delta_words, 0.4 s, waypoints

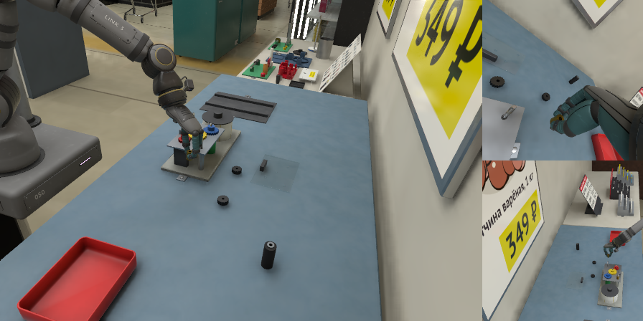R -84 418 662, 0 100 0, 68 0 -73, 7, tips 12 27 105, 18 46 106, 3 48 105. Base. Camera 528, 5 55 84, 100 -9 0

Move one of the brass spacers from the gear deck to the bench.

R left 12 down 69 near 44 close 7t501515496i499490496m501497499 B500500500
